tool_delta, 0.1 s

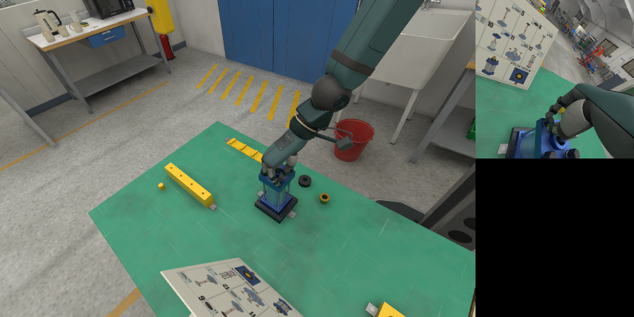R 56 464 359, 0 100 0, -96 0 -28, 0, tips 9 36 124, 23 55 126, 7 44 71. Base. Camera 645, -8 72 69, 99 11 0

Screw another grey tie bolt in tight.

R500499500500500500500t511515495i497487494m500500499 B500500500
